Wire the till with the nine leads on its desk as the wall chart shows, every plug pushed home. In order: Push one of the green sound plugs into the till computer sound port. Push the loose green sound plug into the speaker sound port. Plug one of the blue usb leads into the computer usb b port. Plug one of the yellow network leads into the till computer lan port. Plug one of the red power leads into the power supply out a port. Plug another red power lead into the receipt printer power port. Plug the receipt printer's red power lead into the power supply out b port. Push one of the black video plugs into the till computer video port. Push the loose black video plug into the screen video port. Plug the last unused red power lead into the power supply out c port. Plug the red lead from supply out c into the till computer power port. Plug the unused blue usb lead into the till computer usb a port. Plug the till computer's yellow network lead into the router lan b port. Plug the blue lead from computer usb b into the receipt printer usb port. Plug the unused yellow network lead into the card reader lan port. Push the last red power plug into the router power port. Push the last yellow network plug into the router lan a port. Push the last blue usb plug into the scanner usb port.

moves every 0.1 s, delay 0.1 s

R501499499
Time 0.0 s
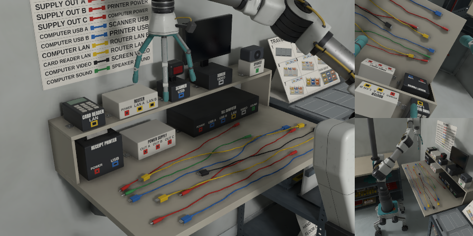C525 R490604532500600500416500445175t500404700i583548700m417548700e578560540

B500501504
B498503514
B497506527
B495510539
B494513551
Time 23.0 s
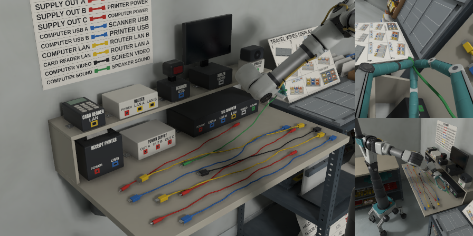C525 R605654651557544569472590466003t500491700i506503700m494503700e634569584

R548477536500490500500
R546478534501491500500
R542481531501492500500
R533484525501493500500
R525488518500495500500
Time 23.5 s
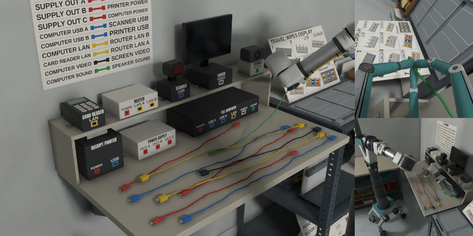C525 R624646667548544576477590463003t500491700i506503700m494503700e657565577

R514492510
hold
R502498500501499500500
hold
hold
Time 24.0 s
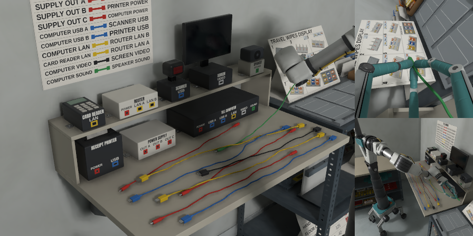C525 R629644671545544578478590462003t500491700i506503700m494503700e664563574

R500498498
hold
hold
hold
R508489504500498500500
R516479511500496500500
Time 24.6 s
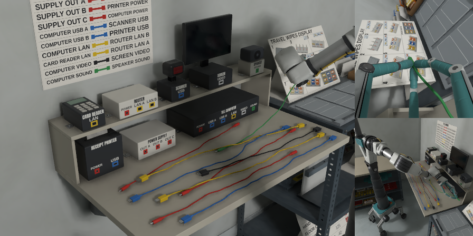C525 R629643672544544578479590462003t500491700i506503700m494503700e665563574

R527466519500493500500
R532459523500491500500
R534457524500491500500
R531460522500491500500
R526467517501493500500
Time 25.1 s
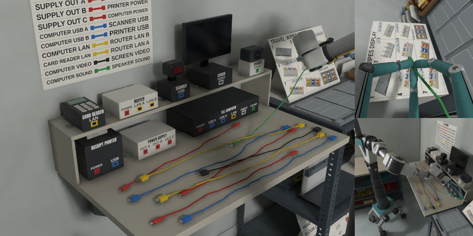C525 R640629681536544582483590459003t500491700i506503700m494503700e676560567

R519475513501494500500
R511485507
hold
hold
hold
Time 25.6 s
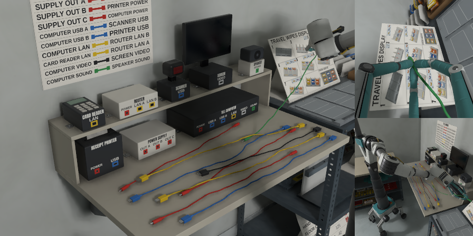C525 R647621686531544584485590459003t500491700i506503700m494503700e684557561

hold
hold
hold
R498499498
hold
hold
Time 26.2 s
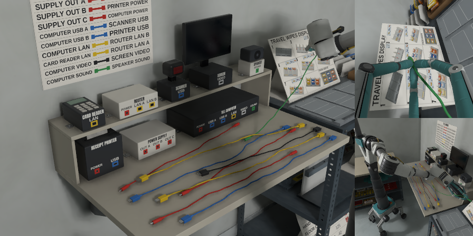C525 R646621686531544585485590459003t500491700i506503700m494503700e684557561

hold
R495487500500496500500
R489474502500491500500e508499493
R482459503500486500500e512498489
R478450504500483500500
R477448504500482500500
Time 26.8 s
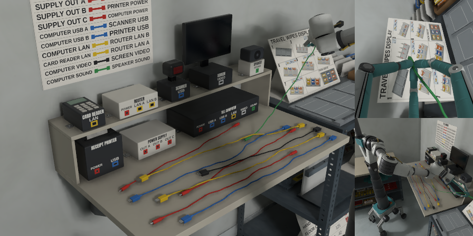C525 R641612687521544587490590457003t500491700i506503700m494503700e687556558

R478451505500483500500
R482460504501486500500
R486470502501489501500e504496496
R492482500e501500499
Re499501501
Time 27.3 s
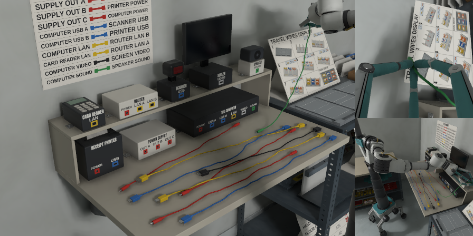C525 R632596689503544590499590456003t500491700i506503700m494503700e690552555

R499497499500499500500
hold
hold
hold
hold
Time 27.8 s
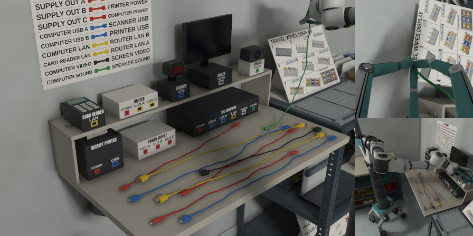C525 R631594690500544590500590456003t500491700i506503700m494503700e691552554

hold
R492490492500499500500
R484480485500498500500
R476470478500497500500e502496498
R472466474500496500500e499496500
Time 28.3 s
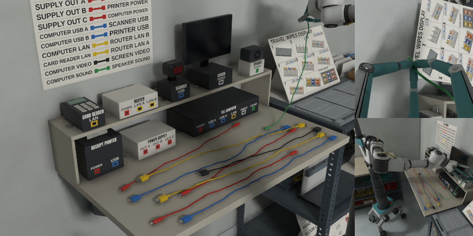C525 R628590687499544590500590456003t500491700i506503700m494503700e691551553

R470463473500496500500e499494500
R470463473500496499500e498493501
R469463473500496500500e496494503
R469465472500495500500e496495503
R467466472500495500500e495497505
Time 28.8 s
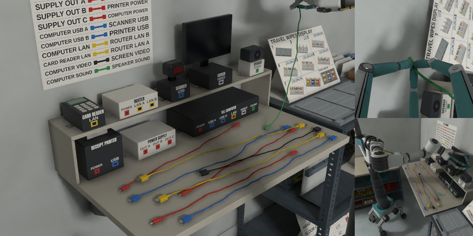C525 R615575676493544590503590456003t500491700i506503700m494503700e691548553

R467468471500496500500e493498507
R468471473500496500500e491500509
R469475474500496500500
R471477476500496500500
R472479476500497500500
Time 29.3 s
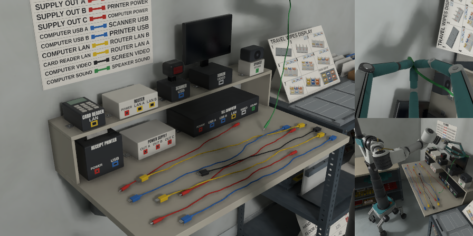C525 R599561663487544589506590457003t500491700i506503700m494503700e688547556

R471481477500497500500
R471482477500497500500
R471483477500496500500e486505513
R471483476
R470484476500497500500
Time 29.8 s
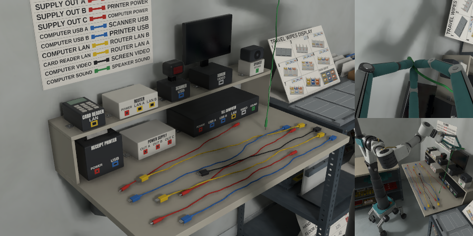C525 R586554654482544588508590457003t500491700i506503700m494503700e682548562

R469485476500497500500
R470485476500496500500
R471485476500496500500
R474487478
R478489482500498500500
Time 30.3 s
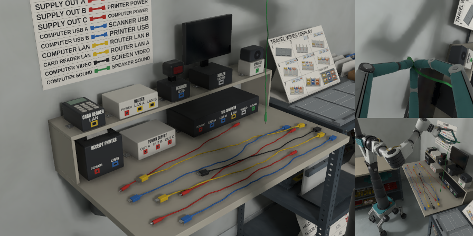C525 R573548644478544587511590457003t500491700i506503700m494503700e673549569

R486492489
R494495494
hold
hold
hold
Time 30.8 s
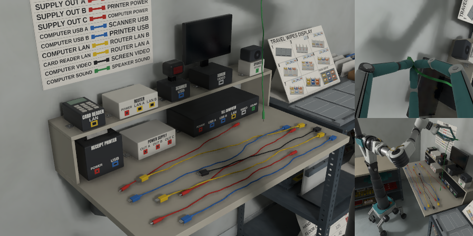C525 R569546641477544587511590457003t500491700i506503700m494503700e669551571

hold
hold
hold
R501498498
hold
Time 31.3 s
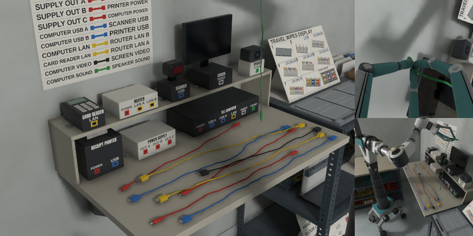C525 R569546641477544587511590457003t500491700i506503700m494503700e669550571

hold
hold
hold
hold
hold
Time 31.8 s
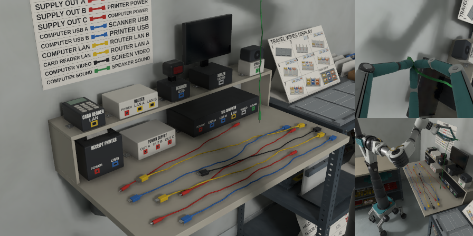C525 R569546641477544587511590457003t500491700i506503700m494503700e669550571

hold
hold
hold
hold
hold
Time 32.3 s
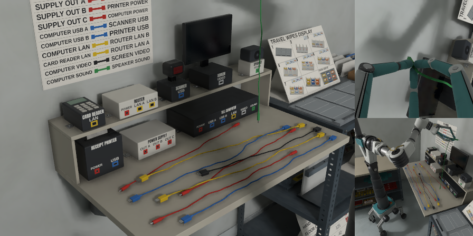C525 R569546641477544587511590457003t500491700i506503700m494503700e669550571

hold
hold
hold
hold
hold
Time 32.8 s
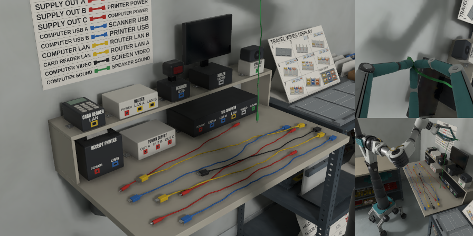C525 R569546641477544587511590457003t500491700i506503700m494503700e669550571

hold
hold
hold
hold
hold
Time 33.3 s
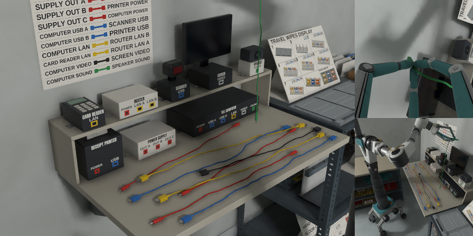C525 R569546641477544587511590457003t500491700i506503700m494503700e669550571

hold
hold
hold
hold
hold
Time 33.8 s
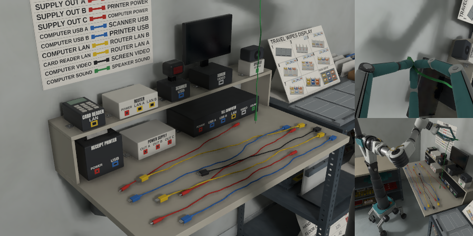C525 R569546641477544587511590457003t500491700i506503700m494503700e669550571

hold
hold
hold
hold
hold
hold
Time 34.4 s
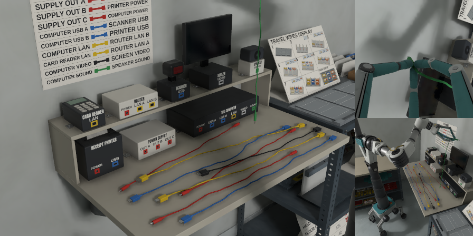C525 R569546641477544587511590457003t500491700i506503700m494503700e669550571

R500500497
R499510497
R496521495
R490531491501499500500e507500496
R484536485
R477537479501498500500
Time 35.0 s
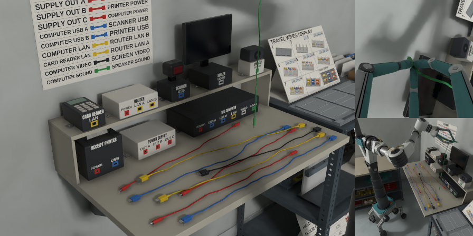C525 R568553640477544587511590458003t500491700i506503700m494503700e670550570

R473536475501498500500
R470536473501497500500
R470536473501497501500
R470536472501497501500
R471535472502498501500
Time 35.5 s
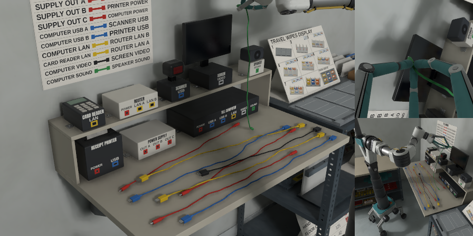C525 R556569631474542587512591460003t500491700i506503700m494503700e664553574

R471535471502498500500
R473536471502498500500
R476536469502497501500
R480537467503495501500
R489539467504494502500
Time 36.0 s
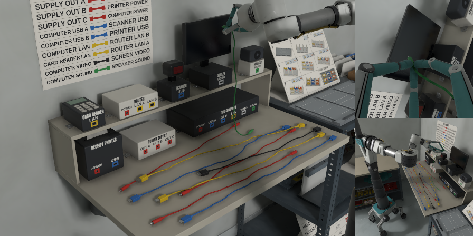C525 R542587618470539587513592463003t500491700i506503700m494503700e650562580

R499542471504493502500
R516546483504493502500
R531548496504492502500
R540548509504493502500
R542548518503494502500e535470484
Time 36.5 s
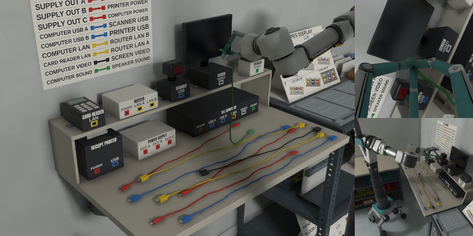C525 R543605610461533586513594470003t500491700i506503700m494503700e654561579

R540547524503495501500
R538547528502496501500
R538546529502496501500
R537546529502496501500
R537546529502496501500
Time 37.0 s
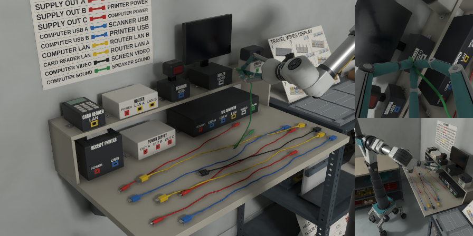C525 R560626620454527584513596476003t500491700i506503700m494503700e664552574

R537546529501496501500
R537546529501497501500
R537546529502497501500
R536546529502497501500
R536546528502497501500
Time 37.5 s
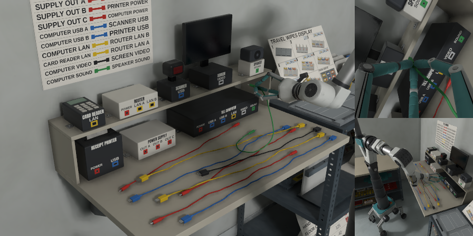C525 R578649635448523582512597480003t500491700i506503700m494503700e662556575

R536546528501497501500
R535547526501498500500
R532546524
R527544522
R516537520500500500500
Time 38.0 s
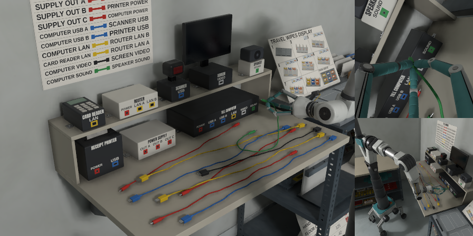C525 R592668646444521580512598482003t500491700i506503700m494503700e656566578

R505531518
R496524516
R492518514
R494510509
R497504504
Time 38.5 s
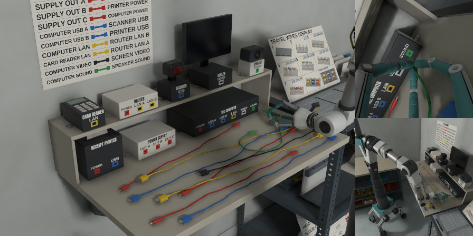C525 R595683655444521580512598483003t500491700i506503700m494503700e650579578

hold
hold
hold
hold
hold
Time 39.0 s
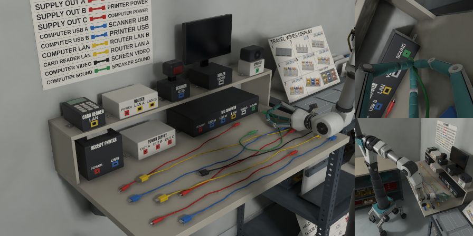C525 R594684656444521580512598482003t500491700i506503700m494503700e649581578

hold
hold
hold
hold
hold
